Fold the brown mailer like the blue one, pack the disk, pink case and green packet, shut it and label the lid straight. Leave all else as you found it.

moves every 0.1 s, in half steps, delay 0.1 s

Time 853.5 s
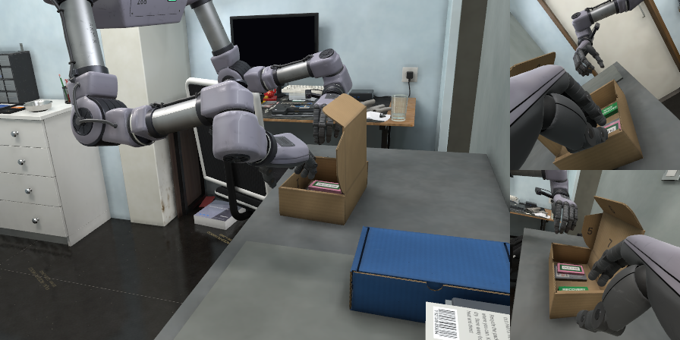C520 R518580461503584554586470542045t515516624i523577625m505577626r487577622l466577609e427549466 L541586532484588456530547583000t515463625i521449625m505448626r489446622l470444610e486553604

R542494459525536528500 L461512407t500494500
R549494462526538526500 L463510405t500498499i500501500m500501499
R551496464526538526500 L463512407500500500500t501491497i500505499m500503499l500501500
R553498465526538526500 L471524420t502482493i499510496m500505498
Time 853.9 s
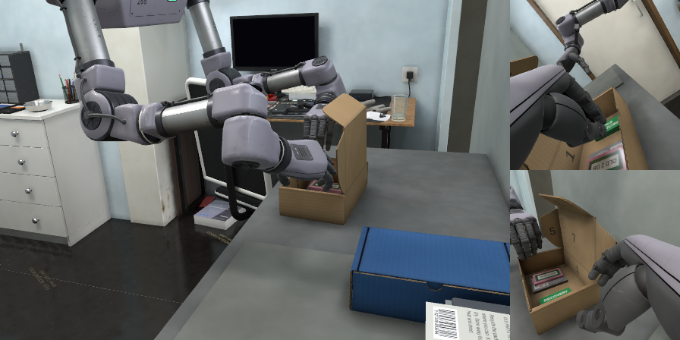C520 R527579455503574567597482516045t515516624i523577625m505577626r487577622l466578609e435545462 L534588514484588456531547583000t515460624i521449626m505450625r489449622l471447610e479554585

R557500467526538526500 L482540436t502480492i499511495m500505497
R568502467523532519500 L493556457t501490497i500506498m500502499
R582502467518526513500 L499564468t501498500i500502499m500500499
R586502468513520508500 L503554479t501499499m500500499
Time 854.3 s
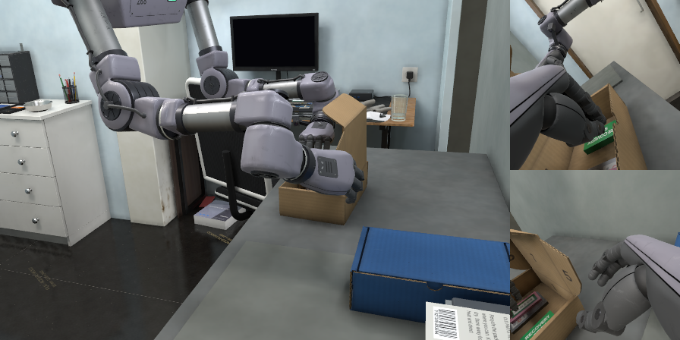C520 R541578448510561578599497490045t515516624i523577625m505577626r487577622l466578609e449538459 L532599503483588456531547583000t514458624i521449626m505450625r489449622l471448610e479552576

R583504475511516504500 L502544489t501499499i500501499m500500499
R561508502507510503500 L501536496m500500501
R538510534 L500532500t501495498i500500499m500501500
R521516553 L499530504m500501500
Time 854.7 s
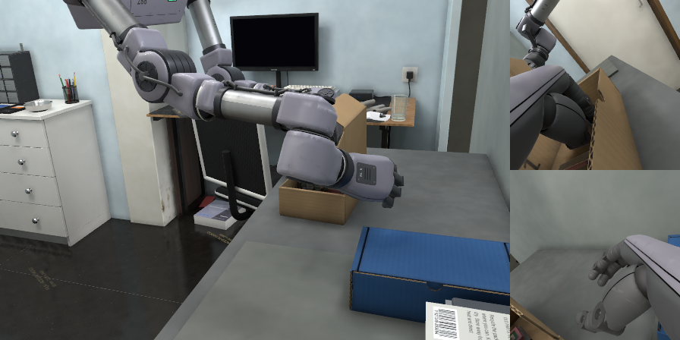C520 R555579448515557581598500482045t515516624i523577625m505577626r487577622l466578609e463528459 L532607502484588456531547583000t514461624i521451625m505450625r489450622l471448610e482550575

R515514556 L500530502
R510508537 L498526498t501490497i500504498m500503499
R503504516 Lt502483493i499511495m500506497
Lt503480489i499515493m500508496
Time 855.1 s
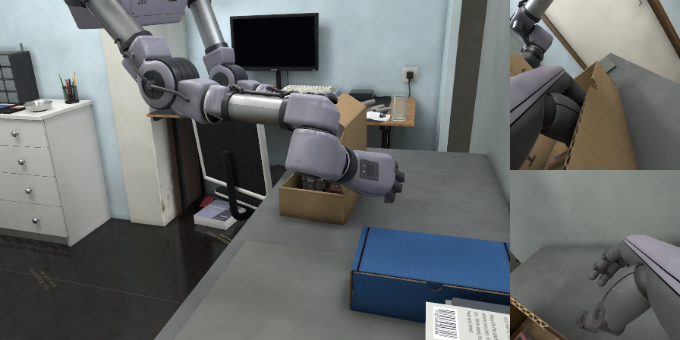C520 R558581456515557581598500482045t515516624i523577625m505577626r487577622l466578609e462532465 L533609502484588456531547583000t514453622i521448626m505449626r489450622l471448610e484550575

R498502498 Li499515493
Lt504480490
hold
Li499515493
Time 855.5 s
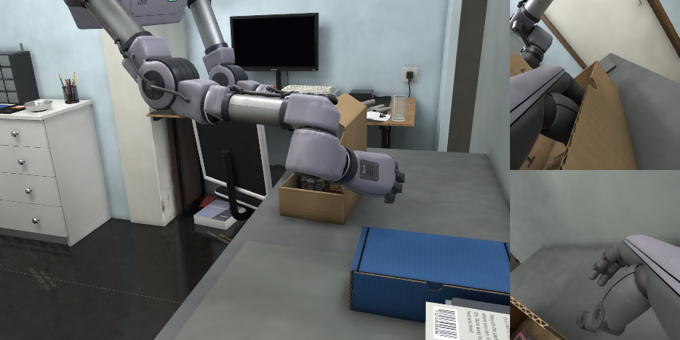C520 R558581456515557581598500482045t515516624i523577625m505577626r487577622l466578609e463532465 L533610502484588455531547582000t514452621i521448626m505449625r489450622l471448610e484550575

L494516501i499516493
Lt504480491
R496500501 Li499517493
hold
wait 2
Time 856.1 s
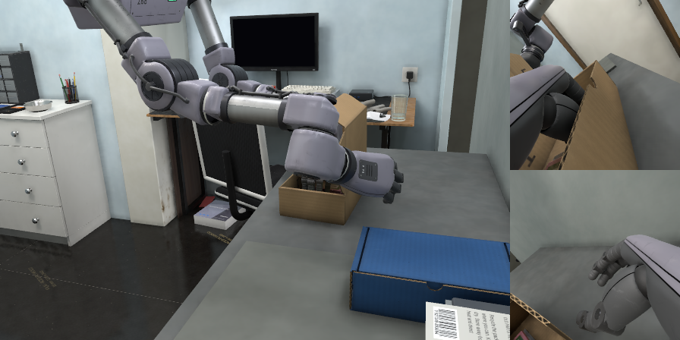C520 R558581456515557581598500482045t515516624i523577625m505577626r487577622l466578609e462532465 L533610502484588455531547582000t514451621i521447626m505448625r489450622l471448610e484550575

R475500510 Lm500509496
R451500520
R438504530
R446502533 L492516501
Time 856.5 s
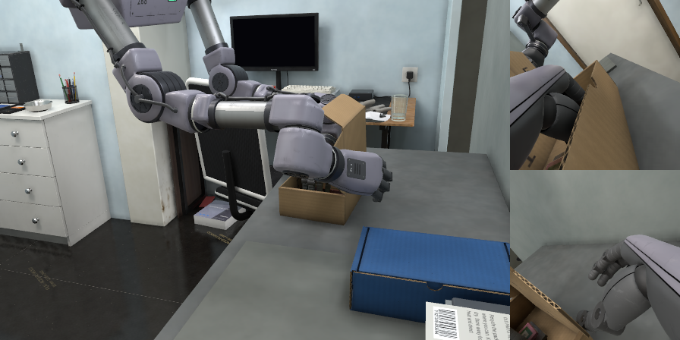C520 R550581460515558580598500482043t515519624i523577625m505577626r487577622l466578609e452541469 L533610502484588455531548582000t514451621i521447626m505448625r489450622l471448610e484550575

R462502540
R477502546t501495501
R496502553t502492501
R513502555t503491501
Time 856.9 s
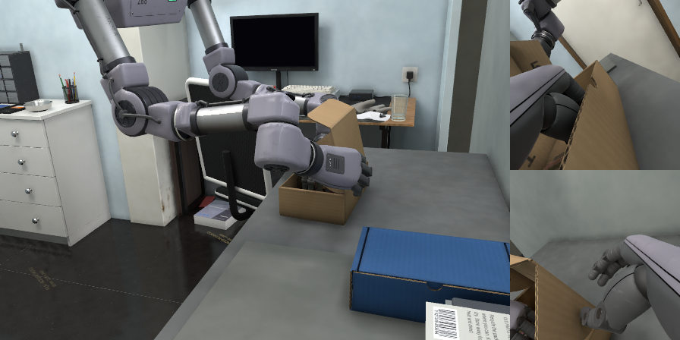C520 R545581468515558580598499482041t513520624i523577625m505577626r487577622l466578609e445547476 L533610502484588455531547582000t514451621i521447626m505448625r489450622l471448610e484550575

R531502552
R542502546t502501500i500498500m500498500r500498500l501497500
R542500536t501501500i500495500m500495500r500495500l501494500
R538498524i500495500m500495500l501494500
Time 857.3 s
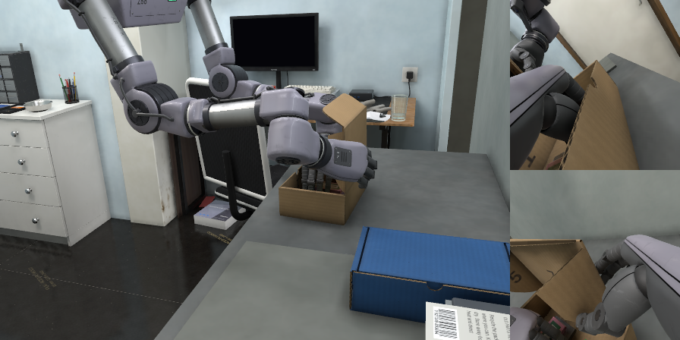C520 R553581477515557581598500482046t515514624i523574625m505575626r487575622l466574609e451546482 L533610502484588455531547582000t514451621i521447626m505448625r489450622l471448610e484550575

R520498511i500495500m500494500r500495500l501495500
R505500505i500495500m500494500r500495500l501495500
R496502503i500495500m500494500r500495500l501495500
R494502503i499495500m500494500r500495500l501495500
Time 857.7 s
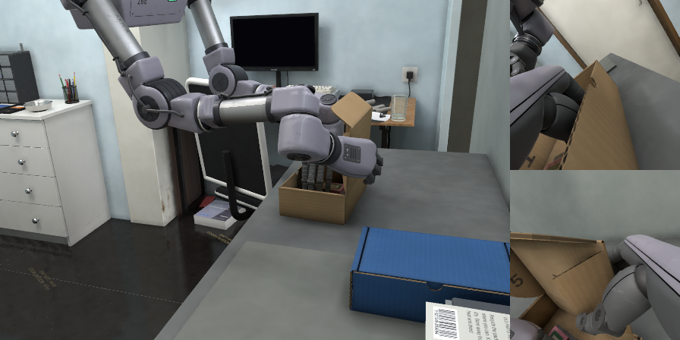C520 R555581479515557581598500482039t514514624i522568625m505567626r487568622l468568609e453545483 L533610502484588455531547582000t514451621i521447626m505448625r489450622l471448610e484550575

R494500503i499495500m500494500r500495500l501496500
R494500503i499494500m500494500r500495500l501496500
R494500503i499494500m500494500r500495500l501496500
R494502503i499494500m500494500r500495500l501496500
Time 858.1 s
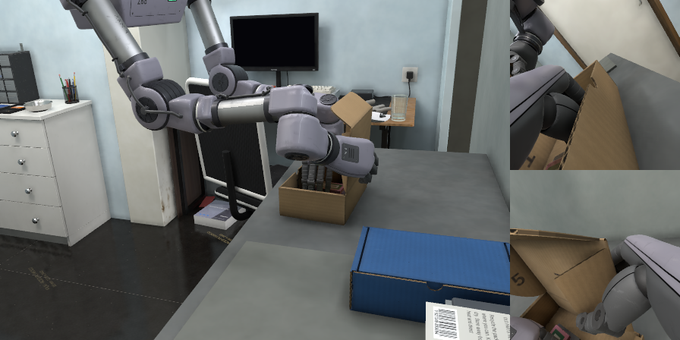C520 R554580479515557581598500482031t515514624i522561626m505559626r488562622l469562609e452546483 L533610502484588455531547582000t514451621i521447626m505448625r489450622l471448610e484550575

R494502503i499494500m500494500r500495500l501496500
R494502503i500499500m500494500r500495500l501496500
R494502503t501510500i500496499m500498499r501494500l501495500
R494500503t502522497i499492497m500497498r501493500l501493500
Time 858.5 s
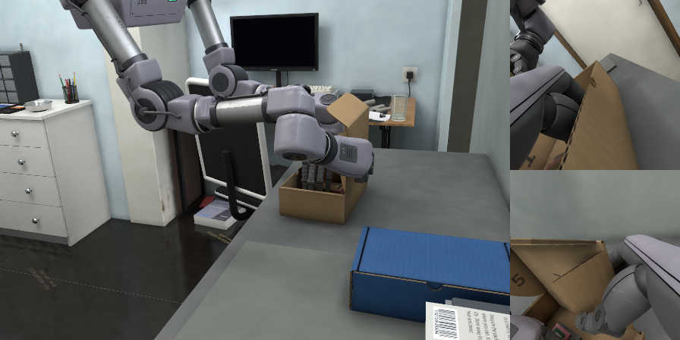C520 R554581480515557581598500482026t514515625i521557626m505554626r489555622l470557609e452546484 L533610502484588455531547582000t514451621i521447626m505448625r489450622l471448610e484550575

R494500503t503531493i499486494m500494496
Rt502526492i499485493m500492495
Rt501518494i499483493m500487495
Rt501518494i498482493r500496498l501497500
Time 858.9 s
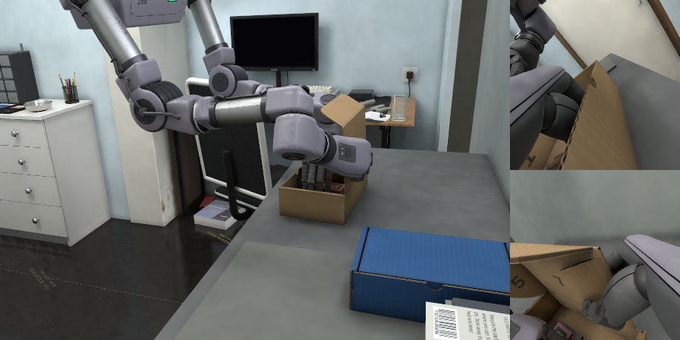C520 R553581480515557581598500482005t515532622i521552624m505551624r489551622l471551609e451547484 L533610502484588455531548582000t514451621i521447626m505448625r489450622l471448610e484550575

Rt502519494i498481493m500487495r500495498
hold
Rt502522492r500498499
hold
hold
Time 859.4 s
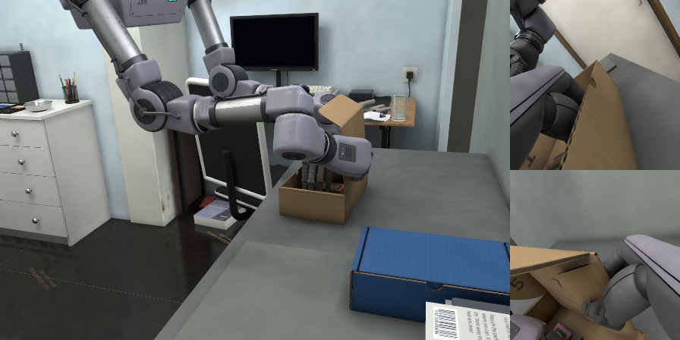C520 R554580480515557581598499482005t515529623i521550625m505549625r489548621l472549609e451547484 L533610502484588455531548582000t514451621i521447626m505448625r489450622l471448610e484550575

R492502499t501512497i499492497m500495497r500499500
R489504498t501500500i500499500m500499500r500500501
R487504496t500499500i500501500m500501500r500501500l500501500
R485504494
R485504494t500499500i500500499m500500499r500501499l500502500
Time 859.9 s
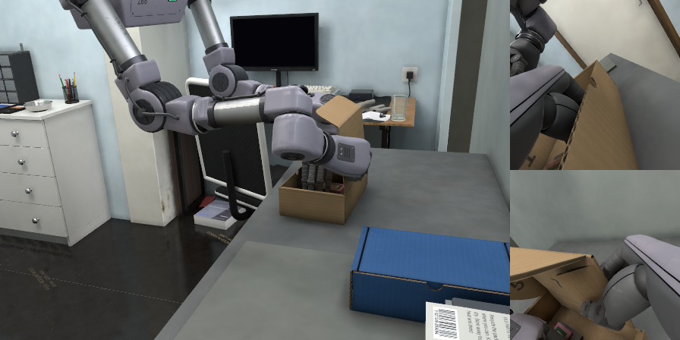C520 R552580480515557581598499482011t515527624i521553626m505553627r489550622l471549609e450547484 L533610502484588455531548582000t514451621i521447626m505448625r489450622l471448610e484550575

R485504494i500499499r500500499l500502500
R485504494t500497499i500504499m500503498r500504500l499504500
R485506492t500494500i501511499m500507498r499510499l498508500
R485506492t500491500i502517498m500515498r498521500l497516500
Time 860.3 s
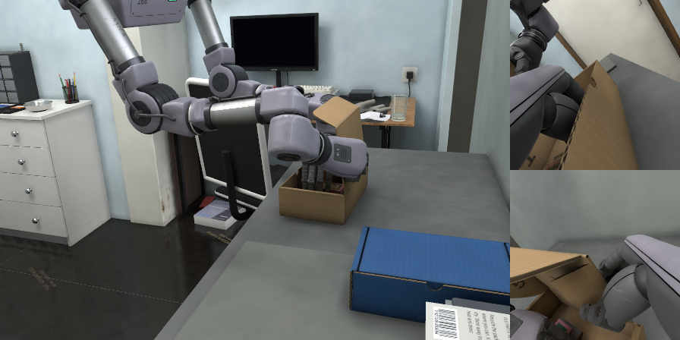C520 R551581479515557581598499482019t515523624i521558626m505557626r489555622l471553609e448548484 L533610502484588455531548582000t514451621i521447626m505448625r489450622l471448610e484550575

R484504490t500489500i502518497m500519498r499516499l496519500
R482500478t500487499i501514499m500515497r499514499l497515500
R480498461t500486499i501508501m500512499r499509500l497512500
R478498449t500494500i500503502m500504501l498508500
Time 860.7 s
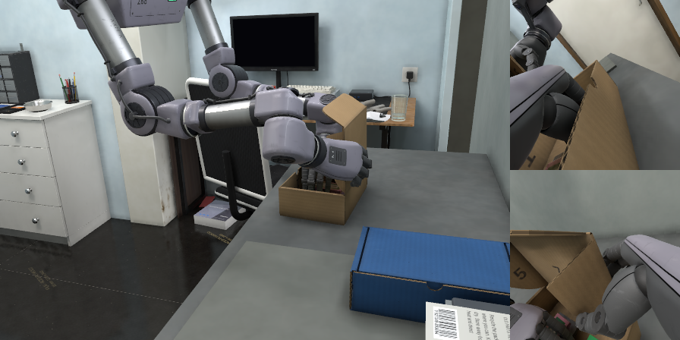C520 R547581475515557581598500482054t515509624i523578624m505577623r487576621l466573609e446548480 L533610502484588455531548582000t514451621i521447626m505448625r489450622l471448610e484550575

R477498447t500501501m500501502
R475498447t500505501
R475496445t500505501m500499501
R474492439t500504500
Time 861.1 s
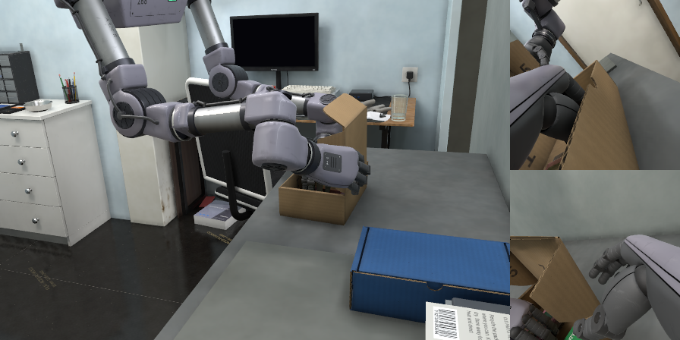C520 R543580464515557581598500482057t515508624i523580625m505580625r486580622l465579609e443547471 L533610502484588455531548582000t514451621i521447626m505448625r489450622l471448610e484550575

R476490441t500504500
R484494462t500504500
Rt500503500
R498502500t500502500
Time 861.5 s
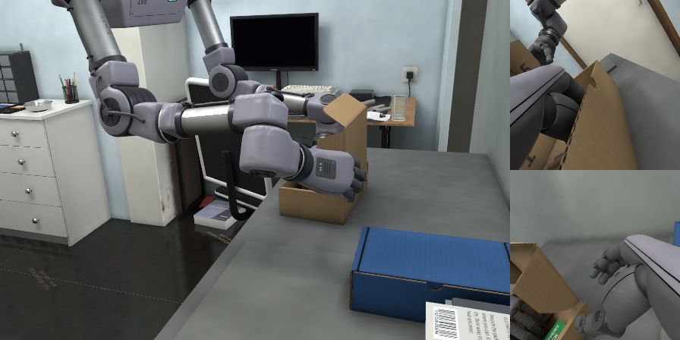C520 R539579454515557581598500482052t515512624i523580625m505580625r486580622l465580609e441545465 L533610501484588455531548582000t514451621i521447626m505448625r489450622l471448610e484550575

hold
R498498500t500502500i500498500m500498500r500498500l500498500 L492512501t505479489i498519491
R498486502500496502500t500505500i500496500m500496500r500496500l501497500 L491492497t505478488i498520491m500510496
R501472504499490504500t500508499m500498499 L491466495502498502500t505477488
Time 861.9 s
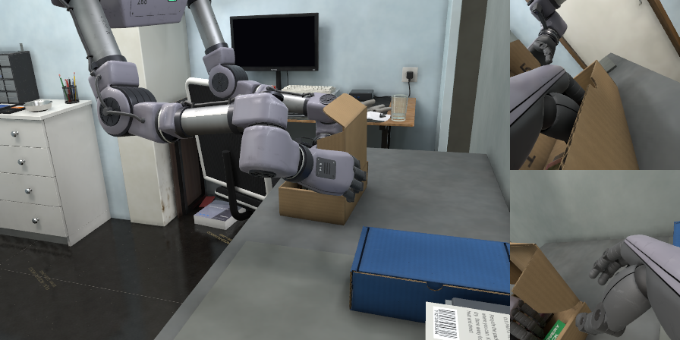C520 R539577455513557581599501484045t515517624i523577625m505577625r487577622l466577609e441544464 L532608501484588456531547583000t514451622i521448626m505449626r489450622l471448610e483550575

R502464502499488504500t500501500i500499500m500499500r500499500 L494436503t505477487m500510495
R505464503501488504500t500501500i500499500m500499500r500499500l500499500 L499418518
R503466504501486504500t501510498i500494499m500496499 L502416538
R503466504501486504500t500500501i500499500m500499500 L506426550
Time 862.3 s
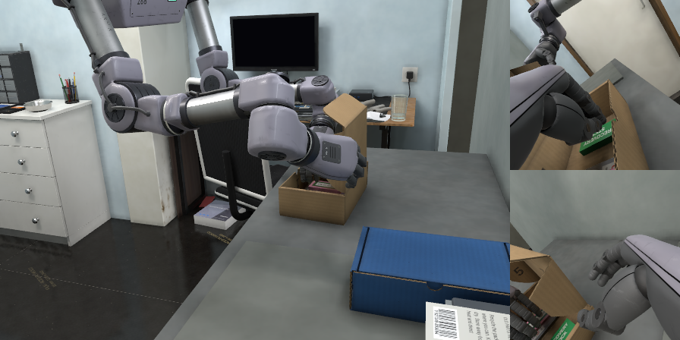C520 R539570455504558582600503493038t515521624i523574625m505575625r487576622l466576609e446542462 L532593505485588456530547583000t514451622i521448626m505449626r489450622l471448610e477552577

R505466503501488504500t500497500 L521452572
R503466504501488504500 L533478590
R503466506501488504500t500498500 L538490601t504484492i499516493m500508496
R505466505501488504500 L538492599t503489494i499512495m500505497r500499500
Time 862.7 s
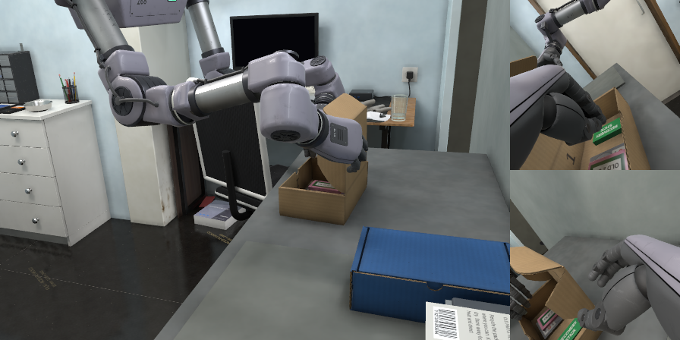C520 R539562456495557582600506502042t515519624i523575625m505575625r487576622l466576609e450538461 L538586523485589456530547583000t514452622i521447626m505449626r489450622l471448610e481554593

R506468509501488504500 L537494591501498504500t502501498i500499500m500496500r499491501l498492501
R508470513501488504500 L535494581506492509500t500524503i502481502m500483502r498477501l496479502
R509474517 L531492556513482520500t498539502i503468501m500466502r498475500l495476501
R509476519 L526492534519472529500t500534502i502476500m500476500r498477499l495478498
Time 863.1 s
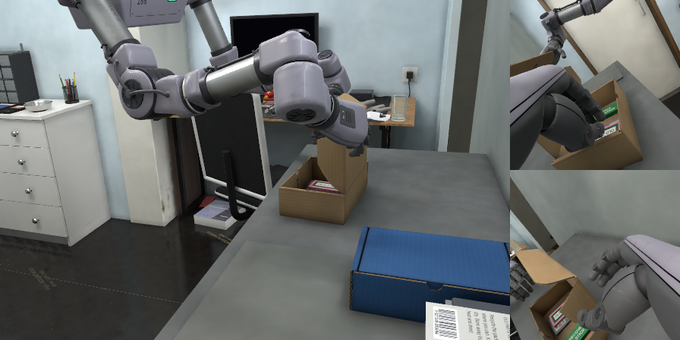C520 R541556459488557581599509509042t515518624i523575625m505575625r487576622l466576609e455535461 L545585540481589459520544587029t514473624i523429628m505430628r487429623l467428612e488552609

R511480520 L522492521521468533500i501485498m500488498
R514482524 L522494521522466535500m500495498
R515482528 L523494515524466535500i500497499
R515482528 L520498509522466535500
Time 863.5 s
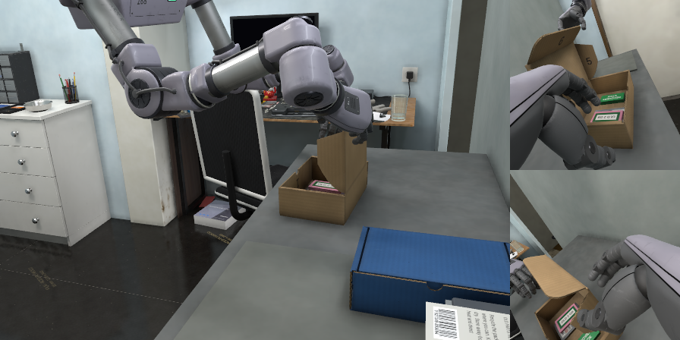C520 R543552464488557581599509509042t515518624i523575625m505575625r487576622l466576609e457536464 L549583544467588467488531595061t514492624i524415626m505416626r486416622l464416609e490551611

R515482528 L516498501515462532500
R515482528 L516500499507458529500t501499501i500501500
R513486530 L514504496502456526500m500501500
R515488530 L511506490500454524500
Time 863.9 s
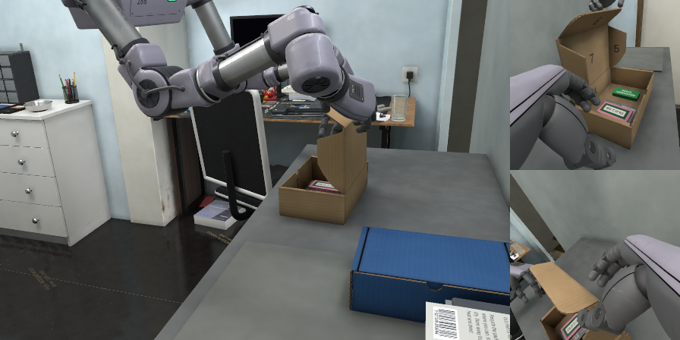C520 R546548470488557581599509509042t515518624i523575625m505575625r487576622l466576609e460536468 L552583544458582462455518588061t515491625i524415626m505415626r486416622l464416609e488552613

R515494530 L507508483498452525500
R515500530 L505508481498452523500
R515508530 L503510481498452523500
R517510532 L501510484498452525500
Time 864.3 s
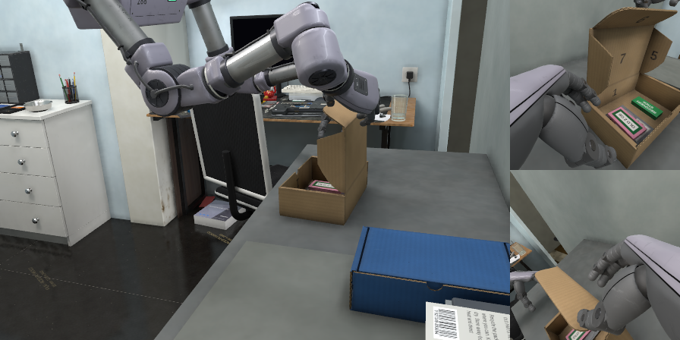C520 R549548476488557581599509509042t515518624i523575625m505575625r487576622l466576609e462536474 L554584540460574446425508566060t515491625i524416626m505416626r486416622l464416609e480554611

R517510532 L501510484498452525500
R515508530 L499512480500454522500
R509506517 L489524469499464518500
L482534460498476512500
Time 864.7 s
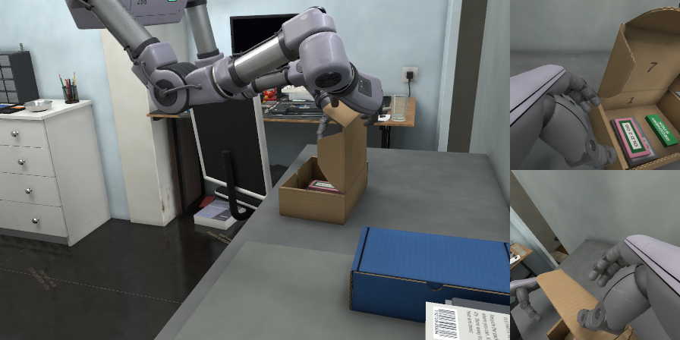C520 R553550482487557581599509509042t515518624i523575625m505575625r487576622l466576609e465537478 L554587535468567433408494539060t515491625i524416626m505416626r486416622l464416609e470557603

L487524470499488506500
hold
hold
hold
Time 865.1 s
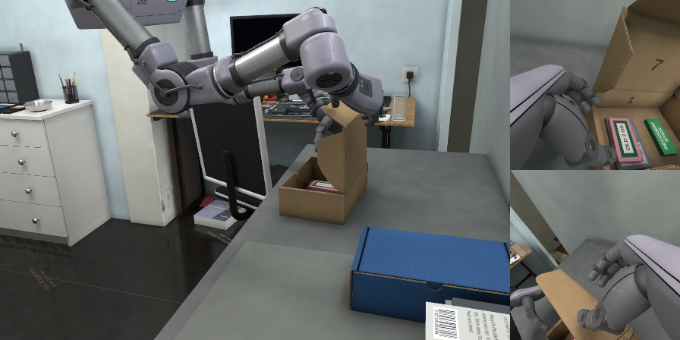C520 R553549482488557581599509509042t515518624i523575625m505575625r487576622l466576609e465536478 L552590531470566431406492534060t515491625i524416626m505416626r486416622l464416609e466557598

hold
hold
L502500500
R502500502
hold
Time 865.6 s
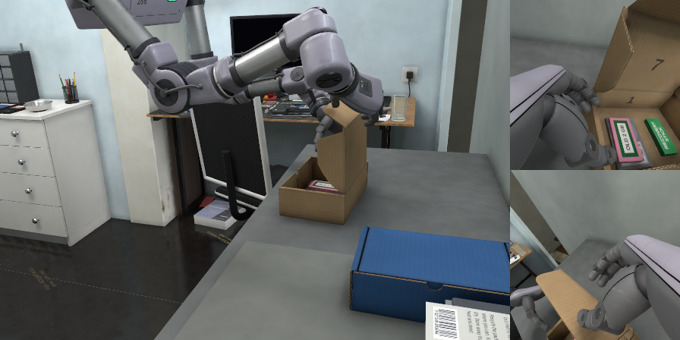C520 R553550482488557581599509509042t515518624i523575625m505575625r487576622l466576609e465536478 L552590531470566431406492534060t515491625i524416626m505416626r486416622l464416609e467557598

hold
hold
R496502501 L500512500
R494506503 L502522502
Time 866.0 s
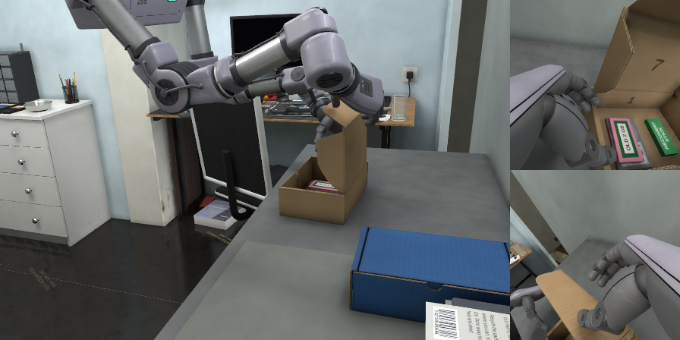C520 R553549482488557581599509509042t515518624i523575625m505575625r487576622l466576609e465537479 L552590531470566431406492534060t515491625i524416626m505416626r486416622l464416609e467557598

R492508503500502500500 L502526502
R491508506 L502524502500502500500
R479514509498500498500 L498522502
R464518516497500496500 Lt498492500i500500499m500502500
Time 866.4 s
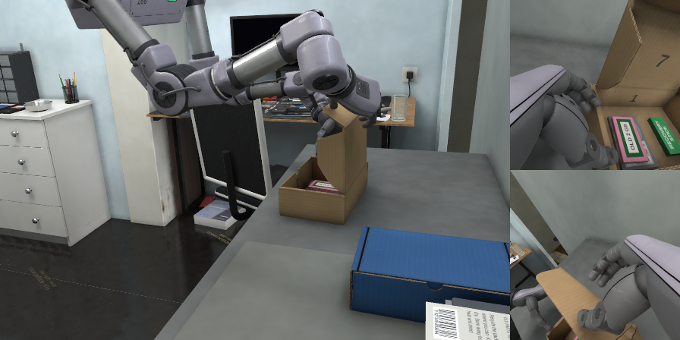C520 R551551483489557581599508508042t515518624i523575625m505575625r487576622l466576609e462539480 L554593531470565431406493535062t518494625i524419626m505416626r486416622l464416609e468557599

R457522521497500492500 Lt498486499i500502499m500503499
R458520519496500490500 Lt496484499i500504500m500503499
R460520518494500485500
R458522519491500479500t499499500 Lt496491499i500503500m500499500
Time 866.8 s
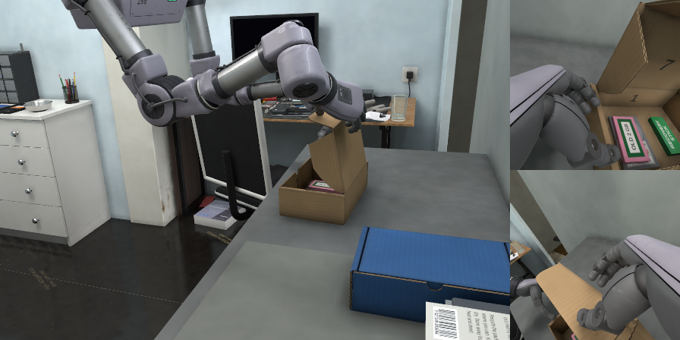C520 R543555487493560579600502508041t516519624i523575625m505575625r487576622l466576609e452546486 L554594531469565430406493535054t520488625i524418625m505419625r486416622l464416609e468557599

R458524519488500478500t499498500 L490518502504500501500t495497499i500501500
R462528518488500478500 Lt495499500i500500501
R464532516490498477500t498498500 Lt495500500m500499500
R468536515491498479500 Lt495501500i500499500
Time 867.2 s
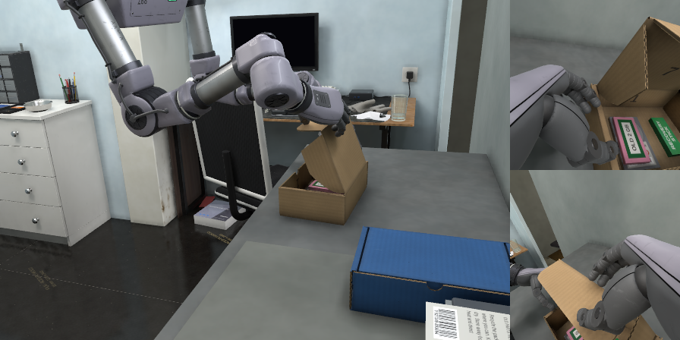C520 R536560490504567574599486508042t516518624i523575625m505576625r487576622l466576609e441552492 L554594531470565431406494534053t520486624i524419625m505418625r486416622l464416609e468557599

R475540510491500481500m500499500 Lt495502500i500498500m500499501
R483544507491500483500
R494546501494500485500 Lm500499500
R504546497494500489500m500498500 Lt495503500
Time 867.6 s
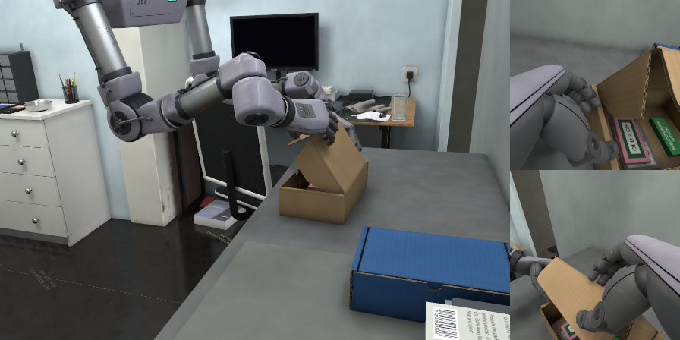C520 R532568492513570570596473509045t516516624i523576625m505576625r487576622l466576609e433555495 L554594531470565431406493534054t520487624i524419625m505417626r486416622l464416609e468557599

R504530497t499504500i500498500m500499500r500497500l501497500
R502512498498500498500t499509499i500496500m500499500r500495500l501495500 Li500498500
Rt499510499m500499500
Rt499510498i500496499m500498499
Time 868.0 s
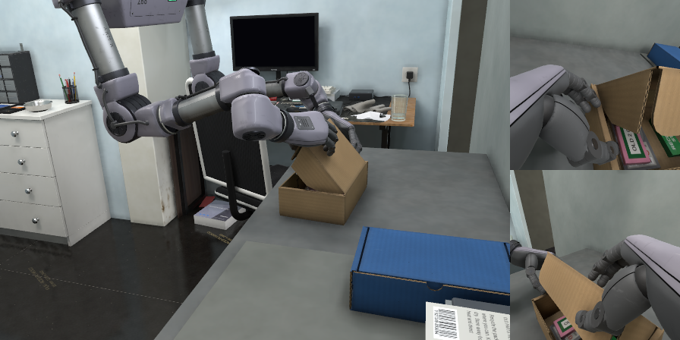C520 R533573492516571568595470510043t516517624i523575625m505575625r487572622l467572609e433555495 L554594531470565431406493534054t520487624i524419625m505416625r486416622l464416609e468557599

Rt499508499i500497499
Rt499505500i500498500m500499500
R498506500500500498500t498503500i500499500
R490518502494500489500
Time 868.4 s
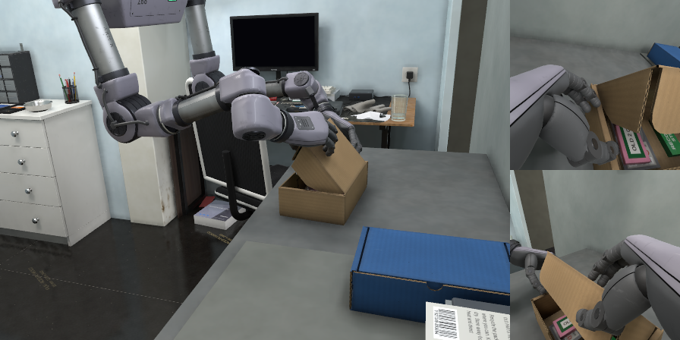C520 R533573492516571568595469510042t516517625i523575625m505575625r487572622l467571609e432555495 L554594531470565431406493534054t520487624i524419625m505416625r486416622l464416609e468557599

R482530503489500480500t498503499m500501500
R478536503486500474500t498502500i500499500
R478538503485500472500t498501500i500501500
R480536503485502472500t497501500i500499500
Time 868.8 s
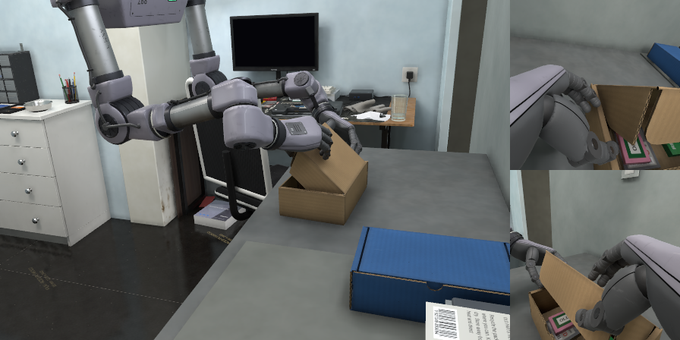C520 R530578492527573563589456513043t518518625i523575625m505576625r487572622l467571609e424556497 L554594531470565431406493534054t520487624i524418625m505416625r486416622l464416609e468557599

R481536505485500470500i500499500
R479532507485500470500
R479526507488500474500
R479520509488496490500
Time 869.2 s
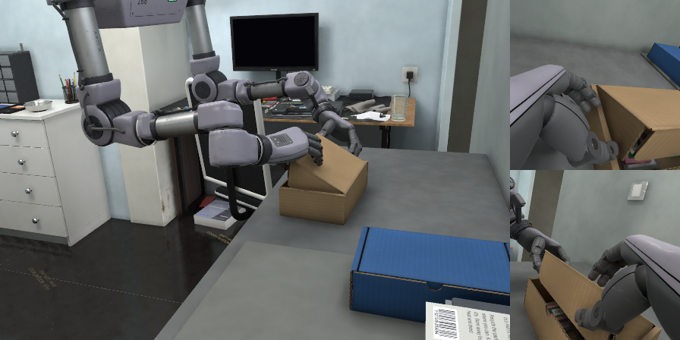C520 R527584494543571555578439518043t518518625i523575625m505576625r487572622l467571609e416557498 L554594531470565431406493534055t520487624i524418625m505416625r486416622l464416609e468557599

R485516508491494506500
R493510505495496509500
Rt499503500m500499500r500499500
hold
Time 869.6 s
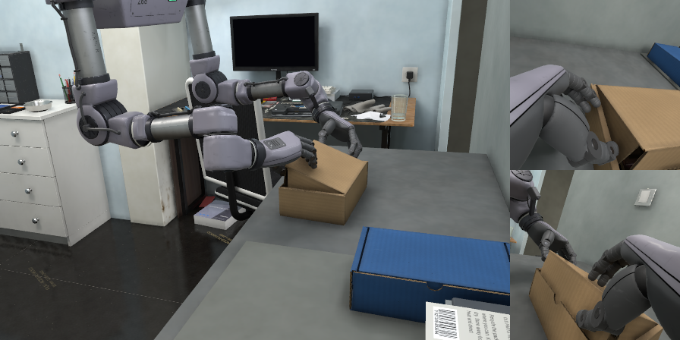C520 R524587495542574552577441522044t516517625i523575625m505576625r487573622l467571609e416557500 L554594531470565431406493534055t520487624i524419625m505416625r486416622l464416609e468557599

Rm500498500l500499500
R496502501498498502500m500499500r500499500 Lt495503500
R494500499491498507500t500501500 L490516502t495504500i500496500m500498500r500498500l500499500
R493498497482496513500t500499500i500501500m500500499r500501500l500501500 Lt495507500i501494500m500496500r500496500l499497500
R491496497478496516500t500498500m500501500l500502500 L490514502t495508500i501492500m500495500r500495500
